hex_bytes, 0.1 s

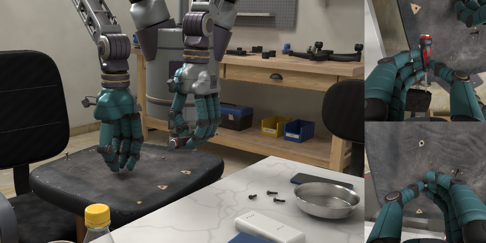R -192 454 1283, 0 100 -1, 41 0 91, 8, tips 0 -17 232, 37 11 234, 0 19 235, -37 12 234. L 35 389 1342, -4 100 -5, -76 0 65, 17, tips 0 25 231, 37 -25 234, 0 -20 234, -37 -14 235. Camera 461, 0 25 97, 100 -1 0

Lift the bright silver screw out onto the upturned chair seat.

83A80380D800800800FFF8008008008008008008007EE7FA800800800800800800800800800FCC800800800800800800800800800800800800
